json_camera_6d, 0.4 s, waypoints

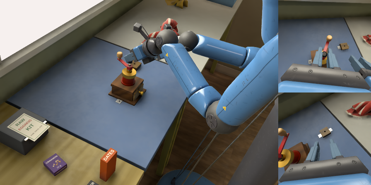R 63 -160 1249, -55 15 82, 74 -37 56, 36. L -35 -139 1123, -57 15 80, 71 -39 58, 19. Base. Camera 813, 11 -75 -65
{"right": {"position": [0.063, -0.160, 1.249], "rotation": [-0.385, -0.918, -0.092, 0.744, -0.368, 0.558], "gripper": 0.036}, "left": {"position": [-0.035, -0.139, 1.123], "rotation": [-0.404, -0.908, -0.114, 0.713, -0.390, 0.583], "gripper": 0.019}, "base": [0.000, 0.000, 0.000]}

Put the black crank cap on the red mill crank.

{"right": {"position": [0.063, -0.160, 1.249], "rotation": [-0.385, -0.918, -0.092, 0.744, -0.368, 0.558], "gripper": 0.036}, "left": {"position": [-0.035, -0.128, 1.133], "rotation": [-0.404, -0.908, -0.114, 0.713, -0.390, 0.583], "gripper": 0.000}, "base": [0.000, 0.000, 0.000]}
